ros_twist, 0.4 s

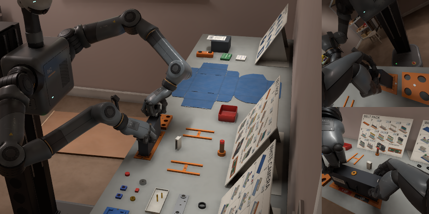R 511 -93 920, 2 50 -86, 100 -3 1, 34, tips 17 21 124, 26 71 124, 6 71 124, -14 43 56. L 514 50 936, 1 -2 -100, 80 60 0, 10, tips 18 -27 107, 25 -62 109, 6 -44 66, -13 -42 59. Base. Camera 929 -1412 1789, -23 85 -47, 97 24 -3

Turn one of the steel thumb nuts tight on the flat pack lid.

right_twist: {linear: {x: 0.000, y: 0.000, z: 0.000}, angular: {x: 0.00, y: 0.00, z: 0.00}}
right_gripper: {position: 0.019}
right_thumb: {thumb_x: 0.000, thumb_y: 0.000, thumb_z: 0.000}
right_index: {index_x: 0.000, index_y: 0.000, index_z: 0.000}
right_middle: {middle_x: 0.000, middle_y: 0.000, middle_z: 0.000}
right_ring: {ring_x: 0.000, ring_y: 0.000, ring_z: 0.000}
left_twist: {linear: {x: -0.009, y: -0.001, z: 0.000}, angular: {x: 0.00, y: -0.01, z: -2.02}}
left_gripper: {position: 0.000}
left_thumb: {thumb_x: 0.001, thumb_y: -0.009, thumb_z: -0.002}
left_index: {index_x: 0.000, index_y: 0.008, index_z: -0.005}
left_middle: {middle_x: 0.000, middle_y: 0.000, middle_z: -0.004}
left_ring: {ring_x: 0.000, ring_y: -0.003, ring_z: -0.005}
cmd_vel: {linear: {x: 0.000, y: 0.000}, angular: {z: 0.000}}
